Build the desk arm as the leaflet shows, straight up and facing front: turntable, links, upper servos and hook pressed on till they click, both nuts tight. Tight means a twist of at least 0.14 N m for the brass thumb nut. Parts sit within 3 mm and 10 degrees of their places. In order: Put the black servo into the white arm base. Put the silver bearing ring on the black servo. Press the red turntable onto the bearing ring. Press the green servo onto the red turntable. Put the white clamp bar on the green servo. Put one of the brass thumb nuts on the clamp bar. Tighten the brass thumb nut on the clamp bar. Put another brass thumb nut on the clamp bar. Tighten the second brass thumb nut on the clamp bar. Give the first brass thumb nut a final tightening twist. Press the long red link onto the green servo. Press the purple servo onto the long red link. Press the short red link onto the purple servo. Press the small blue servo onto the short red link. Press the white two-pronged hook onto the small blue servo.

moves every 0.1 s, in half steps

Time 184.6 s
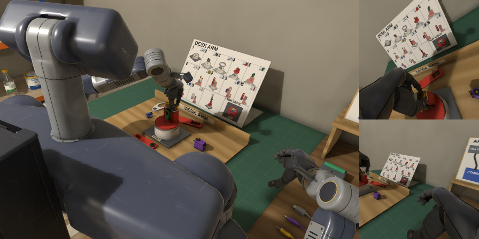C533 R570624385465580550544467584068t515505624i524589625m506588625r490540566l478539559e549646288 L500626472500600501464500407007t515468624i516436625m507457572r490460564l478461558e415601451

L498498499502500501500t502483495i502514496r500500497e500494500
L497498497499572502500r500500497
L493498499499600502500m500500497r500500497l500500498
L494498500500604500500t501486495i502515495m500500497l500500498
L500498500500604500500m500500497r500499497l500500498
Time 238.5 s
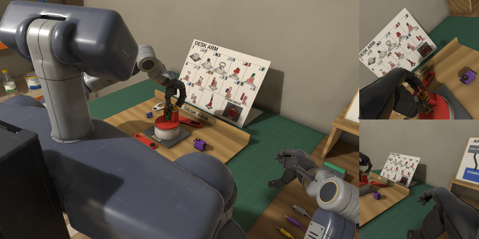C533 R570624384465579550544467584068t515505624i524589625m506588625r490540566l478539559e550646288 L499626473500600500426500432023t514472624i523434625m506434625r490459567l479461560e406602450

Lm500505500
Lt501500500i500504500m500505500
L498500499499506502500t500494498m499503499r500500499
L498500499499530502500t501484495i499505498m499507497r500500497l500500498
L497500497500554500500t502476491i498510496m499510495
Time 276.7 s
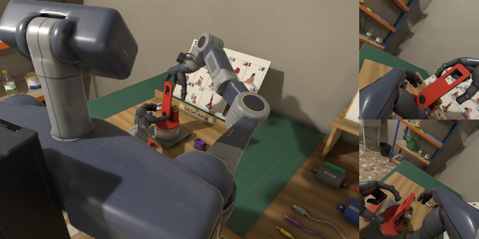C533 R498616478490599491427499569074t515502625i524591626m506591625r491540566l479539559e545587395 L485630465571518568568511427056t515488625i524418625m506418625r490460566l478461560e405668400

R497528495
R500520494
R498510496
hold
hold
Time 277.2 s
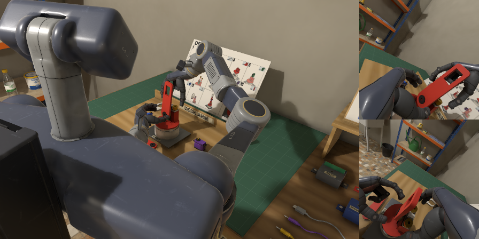C533 R497621478489599491427498568074t515502625i524591626m506591625r491540566l479539559e546591395 L485630465571518568567511427056t515488625i524418625m506418625r490460566l478461560e405668400

hold
R501514496 L505500504
R500528494501500498500e508510496 L511502509500500503500
R497538495 L512504510
R495540493 L513502509
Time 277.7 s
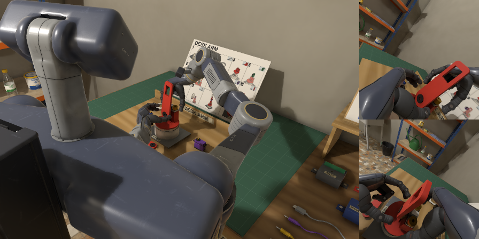C533 R497628477490599492427498568074t515502625i524591626m506591625r491540566l479539559e548593394 L488630467571519568567512427056t515488625i524418625m506418625r490460566l478461560e406668403

R495536493 L511500509
R497526495 L511502509
R498516496 L508502506
R498510496 L506500502
hold
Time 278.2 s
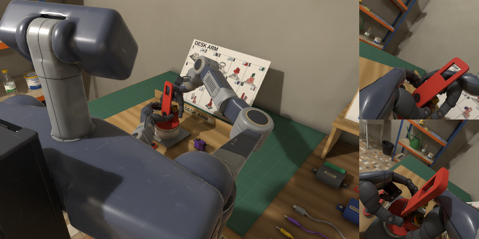C533 R497634476490599492427498568074t515502625i524591626m506591625r491540566l479539559e549597393 L490631469571519568567512427056t515488625i524418625m506418625r490460566l478461560e407666406

hold
L498500499
hold
Rt500502500i500497500m500496500 Lt500496500i500504500m500504500
Rt500503500i500496500m500495500 Lt500495500i500505500m500505500
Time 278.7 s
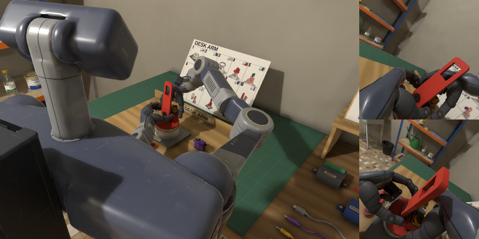C533 R497633476490599492427498568072t515503625i524590626m506589625r491540566l479539559e549597393 L490631470571519568567512427052t515487625i524420625m506420625r490460566l478461560e407666406

Ri500496500m500495500 Li500505500m500505500
Rt500503500i500496500m500495500 Lt500496500i500505500m500505500
Rt500503500i500496500m500495500 Lt500496500i500505500m500505500
Rt500503500i500496500m500495500 Lt500496500i500505500m500505500
Rt500503500i500496500m500495500 Lt500495500i500505500m500505500
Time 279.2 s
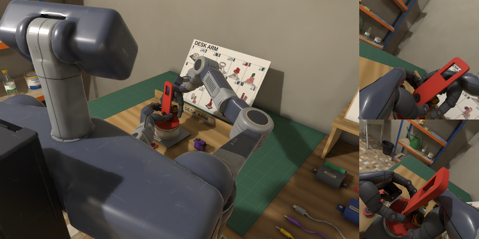C533 R496633476490599492427498568061t515507625i524583626m506583625r491540566l479539559e549597393 L490631470571519568567512427040t515482625i524427626m506427626r490460566l478461560e407666406

Rt500503500i500496500m500501500 Lt500500499i500505500m500501500
Rt500503500i500495500m500501500 Lt500491498i499504499m500504498
Rt500503500i500501500 Lt502475493i498511497m500511496r500499498l501499498
Rt500504500i500501500 Lt503460486i498517494m499518493r500500497
Lt504458484i498520494m499520493r500500497l501500497
Rt500504500 Li498520494m499521492r500500497l500500497
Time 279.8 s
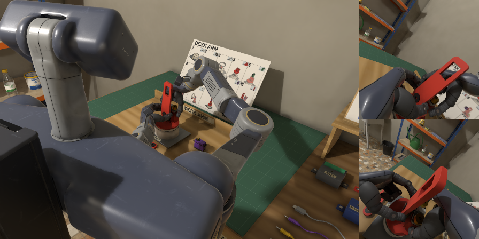C533 R497633476490599492427498568057t515512625i524583626m506584625r491540566l479539559e549597393 L490631470571519568567512427035t515479624i524430625m506428625r490460563l479460557e407666406

Rt500506499i500497499m500496499 Lr500500497
Rt502522496i499488499m500488498r499500498l500500498 Lr500500497l500500498
Rt503536490i498480497m500481495r499500497 Lr500500497l500499498
Rt504540488i498478497m499479495l500500497
Rt504542487i498476496m499477494r500500497 Li497520494r500499497l500499498
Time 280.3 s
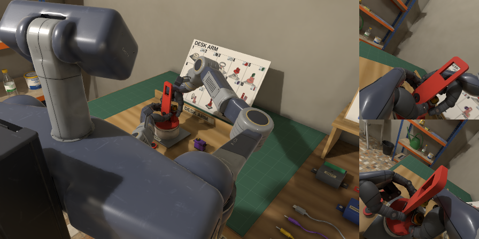C533 R497634476490599492427498568052t515515624i524582625m506582625r490540563l479540557e549597393 L490631470571519568567512427035t515479624i524430625m505428625r490460559l479460554e407666406

Rr500500497l501500498
Rt504542486l501501498
Rr500501497l500501498 Lr499499499l500499498
hold
R500498500500500500500r500501497l500500498 L497498495
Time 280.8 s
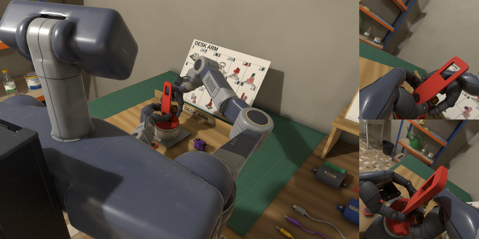C533 R497634476490599492427498568052t515515625i524581625m506582625r490541559l478541554e549597394 L490631470571519568567512427035t515479624i523430625m505428625r490458556l478458551e407666406

R502498501 L495498493r500498499
Rr500501498l500501498 L494500492
R504500501 L493500489
R506500502 L493498489
Rt502542486r500501499 L493498489
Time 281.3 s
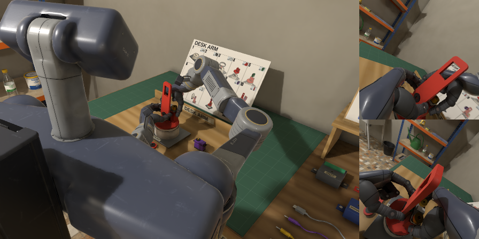C533 R496633476490599491426498567052t517515625i525581625m507581625r490542557l478542551e549597394 L490631469571519568567512427035t515478624i523429625m505428625r490457556l478458551e407667405

L492500491
hold
hold
R508500506 L493498489
R509502508 L492500488
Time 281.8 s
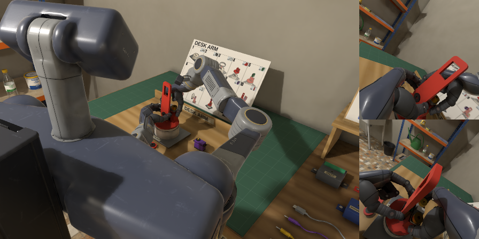C533 R496633477490599491426499567052t517514625i525581625m507581625r490543556l478542551e548597394 L489631469571519568567512427035t516478624i524428626m506428625r490457556l478458551e407667405

R512502508 L490500487
R513500509 L490498487
L492498491
Lt503460483i499512496m500522491
Lt501462484i500500501m501526490
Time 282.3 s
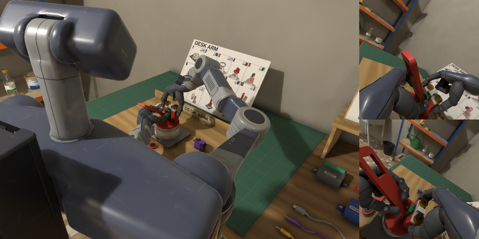C533 R497633477490599491426499567052t517514625i524581625m507581625r490543556l478542551e547597395 L488631467571519568567512427025t519475624i522443621m504426625r490457556l478458551e406668402

R506500502t501543486
hold
Lt499464485i500504499m500527489
Lt501491497i499514495m500506500
Lt500498501i499513496m500501503
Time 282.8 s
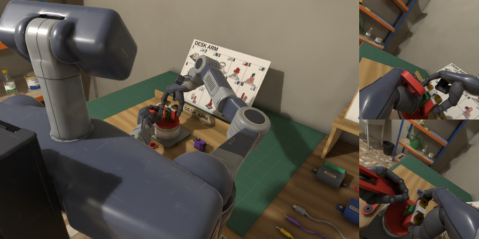C533 R497633477490599491426498568052t516515625i524581625m507581625r490543556l478542551e548597394 L488631467571519568567512427000t518448615i523442623m506449619r490457556l478458551e406668403

R504500501t499523496i499488499m500489498 Lt500498501i499511497
R501500498t501500500i500499500m500499500 Lt500494499i498511497m500503500
R501500496t500499500i500501500m500501500 Lt500492498i498512497m500505499
R498500493t500498500i500503500m500503500 Lt500491497i498512496
Rt500497500i500504500m500504500 L500498497t500490495i498514495m499506498
